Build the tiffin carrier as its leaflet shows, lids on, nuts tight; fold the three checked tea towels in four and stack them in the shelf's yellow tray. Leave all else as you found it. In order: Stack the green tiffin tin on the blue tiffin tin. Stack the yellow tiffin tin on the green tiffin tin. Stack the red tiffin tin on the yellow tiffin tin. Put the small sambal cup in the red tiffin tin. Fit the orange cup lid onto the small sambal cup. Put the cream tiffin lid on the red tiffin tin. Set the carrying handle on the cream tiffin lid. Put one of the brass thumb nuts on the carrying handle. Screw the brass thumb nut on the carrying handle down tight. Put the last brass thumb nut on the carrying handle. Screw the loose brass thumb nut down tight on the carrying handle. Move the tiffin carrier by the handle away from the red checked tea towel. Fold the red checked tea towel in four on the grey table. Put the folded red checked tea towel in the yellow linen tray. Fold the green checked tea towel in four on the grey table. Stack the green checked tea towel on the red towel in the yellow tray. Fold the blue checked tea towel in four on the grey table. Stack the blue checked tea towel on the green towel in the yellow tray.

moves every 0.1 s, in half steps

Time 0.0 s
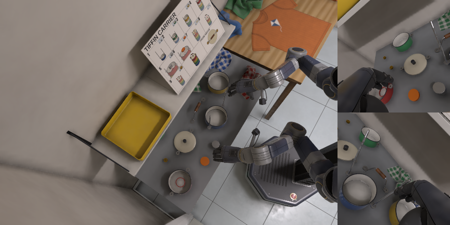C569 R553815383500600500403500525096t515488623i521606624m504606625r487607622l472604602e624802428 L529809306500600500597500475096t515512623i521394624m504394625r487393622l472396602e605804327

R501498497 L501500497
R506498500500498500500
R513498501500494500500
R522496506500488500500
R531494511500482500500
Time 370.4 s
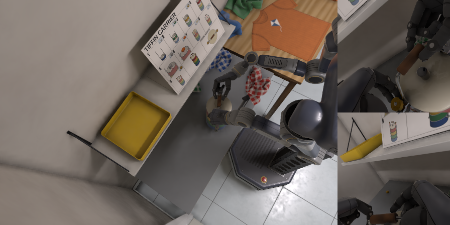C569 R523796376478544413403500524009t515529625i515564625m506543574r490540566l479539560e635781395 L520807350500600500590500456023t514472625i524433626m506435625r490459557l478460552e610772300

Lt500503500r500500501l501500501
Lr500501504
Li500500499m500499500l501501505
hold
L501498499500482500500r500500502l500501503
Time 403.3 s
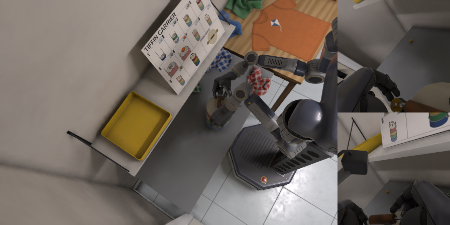C569 R523796376478544413403500524009t515530624i515564625m506543574r490540566l479539560e635781395 L520807350500600500581500559027t515474624i524432625m506433625r490460566l478461560e592779309

Lt500496500i500506500m500505500
Li500510500
Lt500496500i500504500m500505500
Lt500496500i500499500m500505500
Lt500499500i499503500m500501500
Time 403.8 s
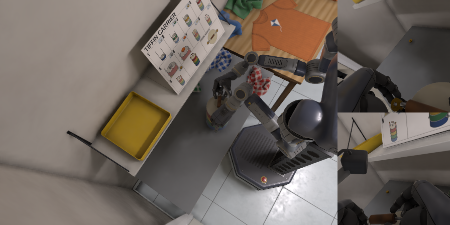C569 R523796376478544413403500524008t515530624i515564625m506543574r490540566l479539560e635781395 L520807350500600500581500559019t515471624i524436626m506438626r490460566l478461560e592779309

Lt501491497i499508498m500504498r500499498l501499499
Lt501488496i499509498m500506497r500500497l501499497
Rt500501500 Lt501487496i499509497m500507497
Lt501486496r500500497l501500497
Lr500500497
Ll500500498
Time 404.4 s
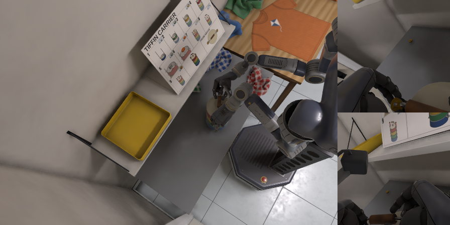C569 R523796376478544413403500524009t515530625i515564625m506543574r490540566l479539560e635781395 L520807350500600500581500559016t515469624i524438626m507439625r490460562l479460556e592779309

Lr500500497l500500498
hold
L503500500500506500500t502487496r500499497l500499498
L503500500500518500500
L503498500501528501500t502485496i498509497m499507497r500499498l500499498
L503500500501532501500t502483494i498511496m499508496r500499498l500499498
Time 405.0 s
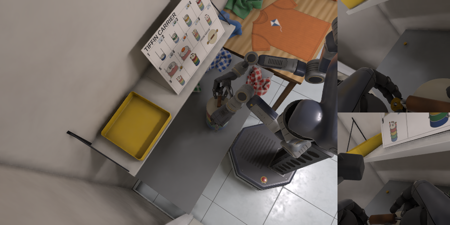C569 R523796375478544413403500524009t515530625i515564625m506543574r490540566l479539560e635781395 L520807350500600500587500549016t515469624i524438626m506439625r490459558l478459552e598777309

L503500500500528500500t502481494i498512496m499509496
Lt502481493i498513496r500499499
Lr499499499
Lt501483494i497512496
Lt501488496i498509497m500506498r500499499
Rt501502499 Lt502483494i497511496m500508497r500499500
Lt502479493i498513496m500509496
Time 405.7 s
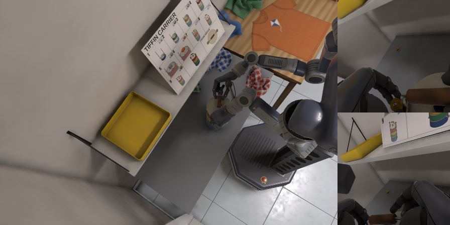C569 R523796376478544413403500524009t515530625i515564625m506543574r490540566l479539560e635781395 L520807350500600500593500538015t516468624i524438626m505439625r490458556l478458551e602776309

L501498499500506500500t502479492i497513495
L501498499500518500500
L501498499500528500500
L503498497500532500500
Rt500501500 L501498499500528503500
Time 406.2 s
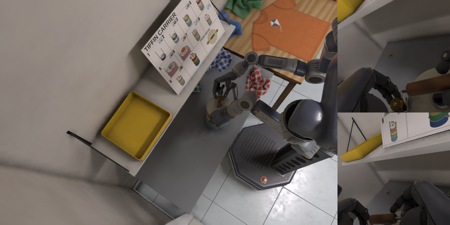C569 R523796375478544413403500524009t515530624i515564625m506543574r490540566l479539560e635781395 L520807350501600500598499520014t517468623i523438626m505440625r490457556l478458551e607774308

hold
Lt499480493i498515495
hold
hold
L504498499500514500500t499478492m501510496
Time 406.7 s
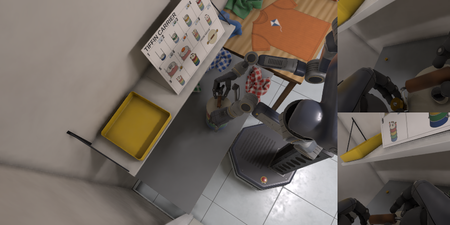C569 R523796376478544413403500524009t515530624i515564625m506543574r490540566l479539560e635781395 L520807350499600500599501514014t517468624i524438625m505440624r490457556l478458551e609773307

L504498499500528500500t499474490i497516494m500511495
Rt500502500 L503498500500532500500t500473488i497517493m500512494
L503498500500530500500
L501498499500518500500t499478491i498515494m500510495
Lt499481493i498514495m500509496
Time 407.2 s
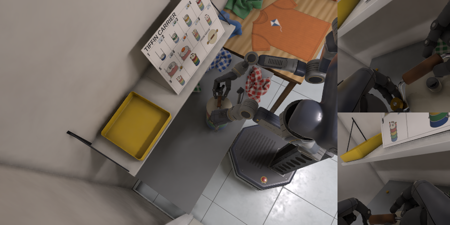C569 R523796375478544413403500524009t515530625i515564625m506543574r490540566l479539560e635781395 L520807350500600500600500490014t516467623i524438625m505439625r490457556l478458551e611771305

hold
Lt500480493i497512496
L503498500500504500500
L503498500500520500500
L501498499500538500500
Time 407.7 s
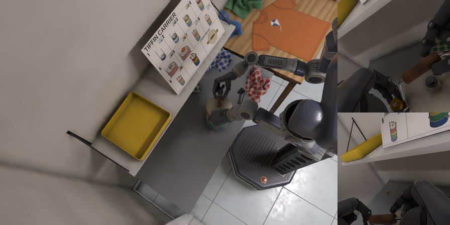C569 R523796376478544413403500524009t515530625i515564625m506543574r490540566l479539560e635781395 L520807350500600500599500484014t515468624i525439625m505439625r490457556l478458551e612771304

L503498497500544500500
L501498499500542500500
L503498500500526500500
L503498500501510501500
hold
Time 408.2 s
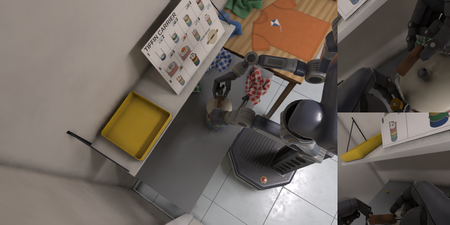C569 R523796376478544413403500524009t515530625i515564625m506543574r490540566l479539560e635781395 L520807350500600500590500456014t515468624i525439625m505439625r490457556l478458551e611771302

Lt501476490i497515494m501511495
Lt500481493i497512496m500509496
Lt500493498i499504499m500503499
Lt500501500i500499500m499499500
Lt500502500i500498500m500498500
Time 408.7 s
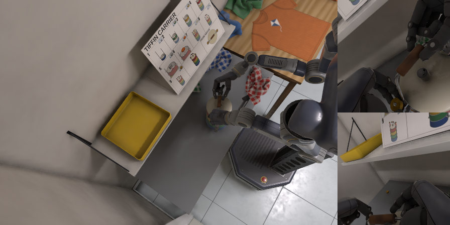C569 R523796376478544413403500524009t515530625i515564625m506543574r490540566l479539560e635781395 L520807350499600500590501456015t515469624i525438626m505439625r490457556l478458551e611771302

Lt500503500i500497500m500497500
Rt500502499 Lt500504500i500496500m500496500
hold
Lt500502500
L501500499499494499500i499498500m500499500r500501502l500501504
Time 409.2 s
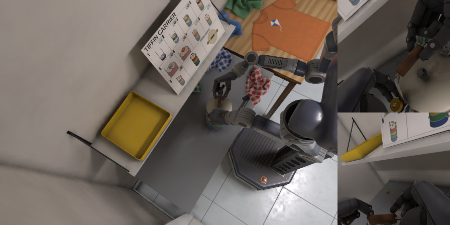C569 R523796376478544413403500524009t515530624i515564625m506543574r490540566l479539560e635781395 L520807350499600500590501456025t515473624i525433626m505434625r490457556l478458551e611771302

L503500497499470499500i499499500m501499500r500502506l500501503
L503500497500442500500m501499500r500501504l501502506e509498522
Rt500502500 L503500500500428500500m501499500l501501503
L501498501500426500500r500502503l500500503
L500498500500426500500t500501501r500502504l500500502
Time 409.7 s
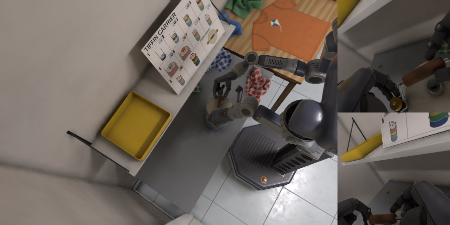C569 R523796376478544413403500524009t515530624i515564625m506543574r490540566l479539560e635781395 L521807350501600500600499505027t515474624i524432626m506432625r490459561l478460557e610773307

L499500499500426500500
L499500499500428500500e431526516
L500498497500436500500r500499501l501500501
L503498497500460500500r500499501
Lr500499501
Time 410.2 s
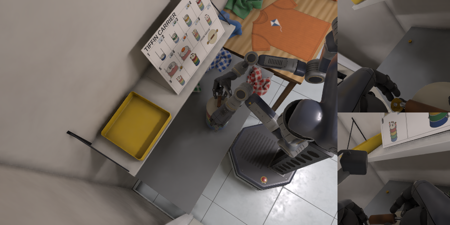C569 R523796376478544413403500524009t515530624i515564625m506543574r490540566l479539560e635781395 L520807350500600500580500560028t515475625i524432626m506432625r490460565l479460559e593778310

hold
Lt500494500i500505500m500504500
Li500506500m500505500
Lt500494500i500506500m500505500
Lt500494500i500501500m500505500
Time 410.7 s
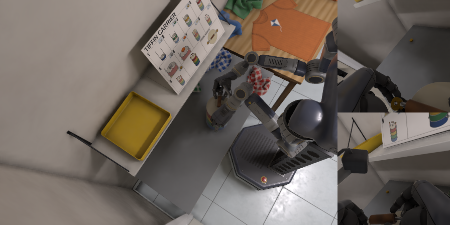C569 R523796376478544413403500524009t515530624i515564625m506543574r490540566l479539560e635781395 L520807350500600500580500560019t515470625i524436626m506436625r490460566l479460559e593779310

Lt500498499i499503499m500501500
Lt502485495i498509497m500506497r500500499l500500499
L501500499t503474489i498515495m499511494r500500497l500500497
Lt504470487i498517494m499514493
L501498499500504500500r500500497
L501498501501520501500t504477491i497514495m500510496r500500497l501499498
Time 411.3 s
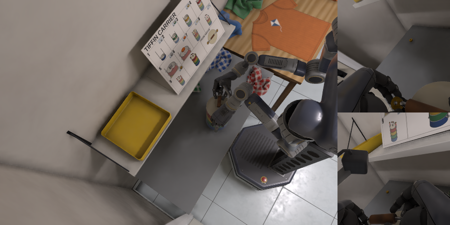C569 R523796376478544413403500524009t515530624i515564625m506543574r490540566l479539560e635781395 L520807350500600500581500559014t514466624i525437626m506439624r490460563l479460556e593778310

L503498500501540501500i496515495l501499498
L504498499500548500500t504476491m500511496r500500497l501499498
L504498499499544501500t504472488i497518493m500512494l500500498
Rt500501499 L501498499499526501500t503469486i497520492m499513494r500499497l500500498
L501498499500510500500t503468485i497521492m499513494l500500498
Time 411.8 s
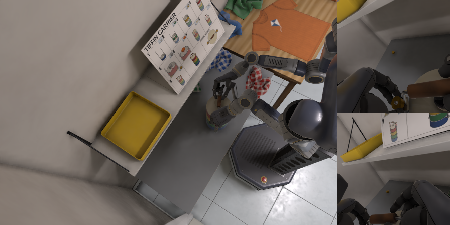C569 R523796375478544413403500524008t515530624i515564625m506543574r490540566l479539560e635781395 L520807349500600500596500528014t516467624i524437626m506439624r490460559l479459553e606774308

Rt501501500 Lt502471487i497519493m499512495r500499498l500499498
L503498500t501477491i498516495m501508497r500499498
L503498500500502500500
Rt500501500 L503498500500520500500m500508496r499499499
L503500500500538500500r499498499
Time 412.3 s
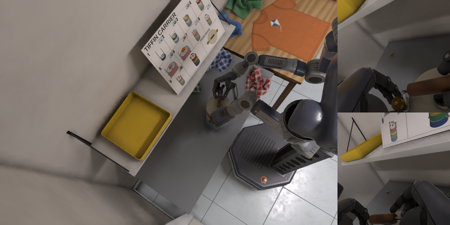C569 R523796376478544413403500524009t515530624i515564625m506543574r490540566l479539560e635781395 L520807349500600500598500521014t515467624i524437626m506439625r490458556l478458551e607774308

L503500500501544501500
L503498500501542501500t502474489i497517493m500511495
L503498500500526500500t503471487i497519492m500512494
Lt504468485i496521492m500514493
L501498501t503471487i496518493m500512494
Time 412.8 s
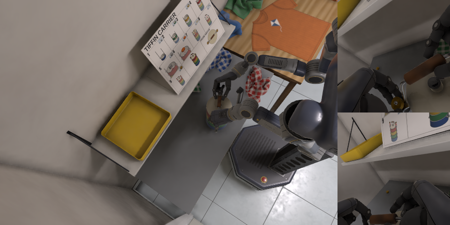C569 R523796375478544413403500524009t515530624i515564625m506543574r490540566l479539560e635781395 L520807349500600500600500493013t514466624i525437625m506439624r490457556l478458551e611771305

Lt504468485i496520492m499514493
Lt505468485
L503498500500502500500
L503498500500518500500i495520492m500512494
L503498500500536500500t508470486i494520492m501510496
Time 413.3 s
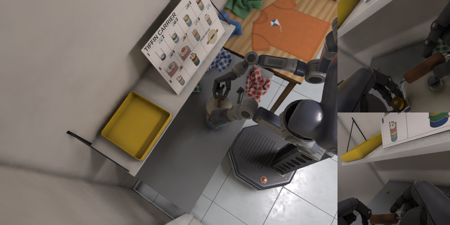C569 R523796376478544413403500524009t515530624i515564625m506543574r490540566l479539560e635781395 L520807350500600500600500491010t512465623i527438625m505442623r490457556l478458551e612771305

L503498500500544500500t508476490i494518493m501507497
L503498500500544500500t508479492i495516494m501505498
L503498500500530500500t507477491i496518494
hold
Lt504473489i496521492m500506497
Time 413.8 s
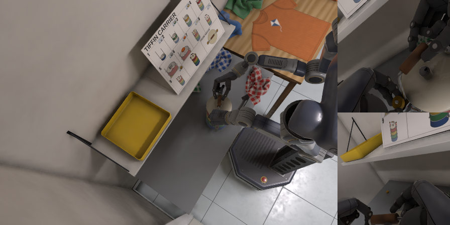C569 R523796375478544413403500524009t515530624i515564625m506543574r490540566l479539560e635781395 L520807349500600500591500459012t515466624i525436626m506442623r490457556l478458551e611771303

Lt505471487i495523491m500508497
Lt504475490i495519493m500507497
L503500500t502490497i498507498m500503499
Rt500502499 Lt500501500i500499500m500499500
Lt500502500i501498500m500498500
Lt500503500i500497500m500496500
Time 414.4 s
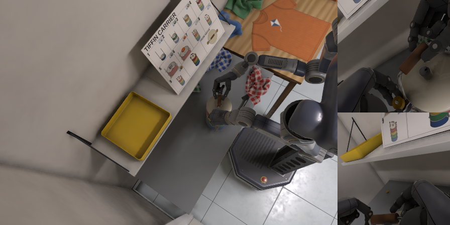C569 R523796375478544413403500524009t515530624i515564625m506543574r490540566l479539560e635781395 L520807349500600500591500459014t515467624i525435626m506442624r490457556l478458551e611771303

Rt500501500 Lt500504500i500496500m500495500
Lt500506500i499496499m500491501r500501502l500501503
Lt501505500i499498499m501491501r500502506
L501500499i499500499m500495501r500502504l501502506
Li499501500m500499501r500503504
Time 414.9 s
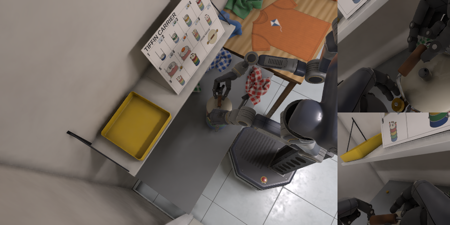C569 R523796376478544413403500524009t515529624i515564625m506543574r490540566l479539560e635781395 L520807350500600500591500459028t515474624i525430625m506431625r490459559l478459554e611771303

L501500499500496500500r500502504l500500503
L503500497500474500500l500500502
Rt500502500 L504502499500448500500l500500502
L503500500500434500500r500500502
L500498500500430500500r500499501e484510527
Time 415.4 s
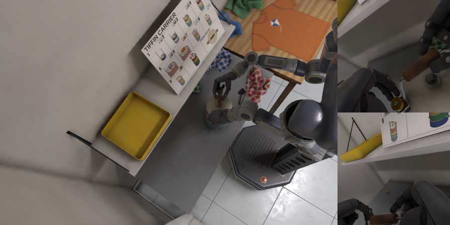C569 R523796376478544413403500524009t515530625i515564625m506543574r490540566l479539560e635781395 L521807350500600500600500491028t515475624i524431625m506432626r490461564l478460559e611772305

L500498500500430500500r500499501
L500498500500432500500r500499501
L500498497500436500500
L500500497500440500500
L501500499500462500500
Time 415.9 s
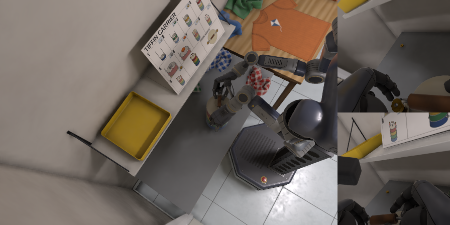C569 R523796376478544413403500524009t515530625i515564625m506543574r490540566l479539560e635781395 L520807350500600500586500551028t515475624i524431625m506432626r490460566l478460559e597777310

hold
Rt501502499
hold
L503498497500500500500t500501500
L503500500500496500500t500499500i500501500
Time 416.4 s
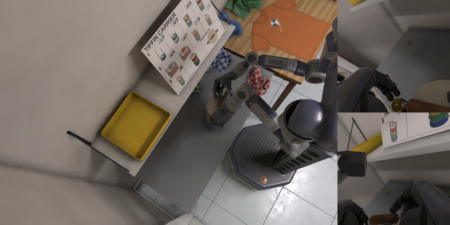C569 R523796376478544413403500524009t515530624i515564625m506543574r490540566l479539560e635781395 L520807350500600500583500556028t515475624i524431625m506432626r490460566l478460559e595778310

Rt500502500 L505502503500492500500
Lt500499500
L504500499
hold
Lt500496500i500505500m500505500
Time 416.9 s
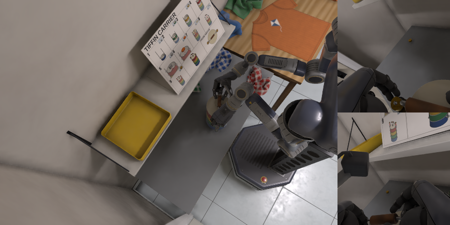C569 R523796376478544413403500524009t515530624i515564625m506543574r490540566l479539560e635781395 L521808350500600500581500559027t515474624i524432625m506432626r490460566l478460559e594778310

hold
Li500505500m500506500
Lt500497501i500500499m500506500
Lm500506500
Lt500497499i499504499m500502499
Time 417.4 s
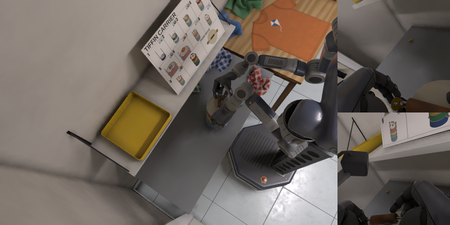C569 R523796376478544413403500524009t515530624i515564625m506543574r490540566l479539560e635781395 L521807350500600500581500559019t515471625i524435625m506438626r490460566l478460559e594778310

Lt501486495i499510498m500507496r500500498l501500498
Lt502477490i498514496m499512493r500500497
L503500500500508500500t501482494i498510497m500510495l501500497
Rt500501499 L501498501501528501500i498511497r500500497
L503498500501542501500r500500497l501500498
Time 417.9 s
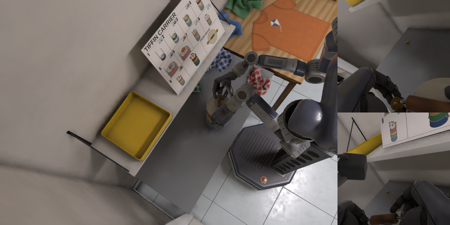C569 R523796376478544413403500524009t515530624i515564625m506543574r490540566l479539560e635781395 L521808350500600500586500551015t516468624i524437625m506440625r490460563l479460556e598777310

L504500499500546500500t501480493i498513496m500510496l500500498
Rt500502500 L501498499500538500500t502477491i498514495m499511495r500500497l500500498
Lt502474490i497515495m499512495l500500498
Lr500499497l500499498
Ll500499498
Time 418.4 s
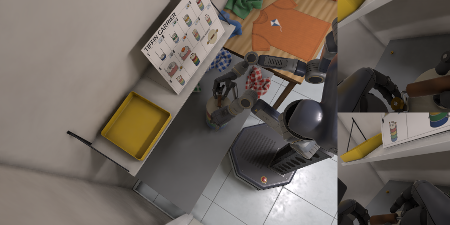C569 R523796376478544413403500524009t515530624i515564625m506543574r490540566l479539560e635781395 L521808350500600500596500528014t516468624i524438625m506440625r490460559l479460553e606774308

Lr500499498l500499498
L503500500500510500500
L503500500500528500500
L503498500500542500500r500499499l500499499
L503498500500546500500
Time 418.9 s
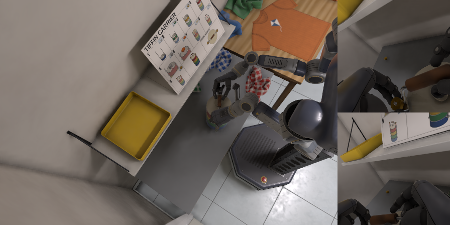C569 R523796376478544413403500524009t515530624i515564625m506543574r490540566l479539560e635781395 L521808350500600500600500510014t516468624i524438625m506440625r490459557l478459551e609773306

L503498500500536500500
L503498500501518501500i498516495r499498499
hold
hold
Rt500502500
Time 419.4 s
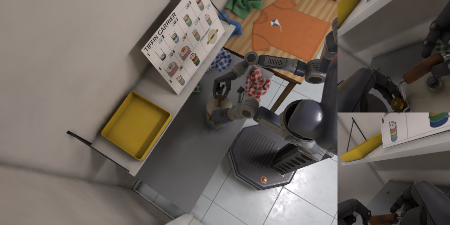C569 R523796376478544413403500524009t515530624i515564625m506543574r490540566l479539560e635781395 L521807350499600500600501493014t515468624i525438626m506440625r490457555l478458551e612771305

L503500500500508500500
L501500499499528499500
L501498499499542499500
L503500500500546500500
L503498500501536501500
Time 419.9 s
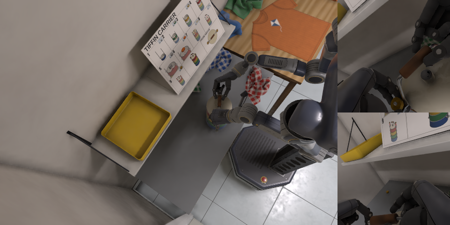C569 R523796376478544413403500524009t515530625i515564625m506543574r490540566l479539560e635781395 L521808350500600500594500467014t515468624i525439626m506440625r490457555l478458551e612771302

L503498500500518500500
L503498500500506500500
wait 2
Lt502485495i498508497m500506497
Lt500499500i500501500m500501500
Rt501502499 Lt500501500i500499500m500499500
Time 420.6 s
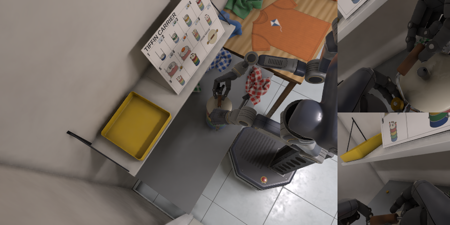C569 R523796376478544413403500524009t515529625i515564625m506543574r490540566l479539560e635781395 L521807350500600500591500459015t514469624i525438626m506439625r490457555l478458551e612771302

Lt500502500i500497500m500498500
Lt500503500i500496500m500497500
L501500499t500505500i500494500m500494500r500501502l500501501
Lt501504500i499496500m500494500r500502504l500502504
Lt501502500r501503505l501503504
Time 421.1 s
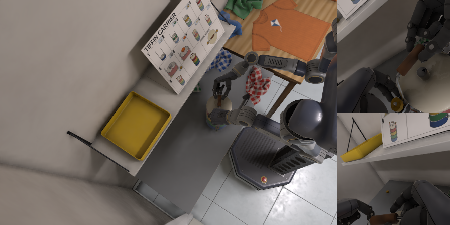C569 R523796376478544413403500524009t515530624i515564625m506543574r490540566l479539560e635781395 L521807350500600500591500459027t514474624i525432626m506433626r490458557l478459552e611771302

Rt501503500 Li499500500m501499500r500501506l501501505
Lr500501504
L503500497500486500500l500500503
L504500499499458499500r500500502
L503500500499436499500r500500502l500500502e501502526
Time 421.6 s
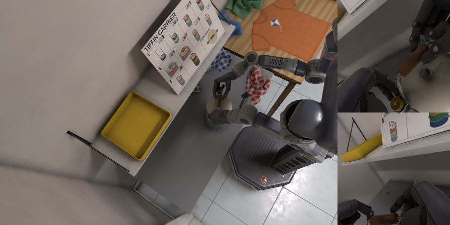C569 R523796376478544413403500524009t515530625i515564625m506543574r490540566l479539560e635781395 L521808350501600500596499473028t515475624i524432626m507432626r490460563l478461558e612771303

Rt500502499 L500498500500428500500r500500502
L500498500501426501500r500500502
L500498500501428501500l501500501
L500500500500428500500
L500500500500428500500
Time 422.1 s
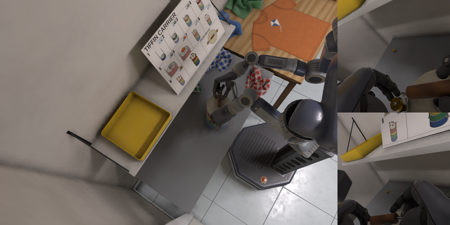C569 R523796376478544413403500524009t515530624i515564625m506543574r490540566l479539560e635781395 L521808351500600500592500540028t515475624i524432626m507432626r490460566l479461559e603776309

L500498497500442500500
L502500496500470500500e440516493
hold
Rt500503500
Lt500495500i500507500m500506500
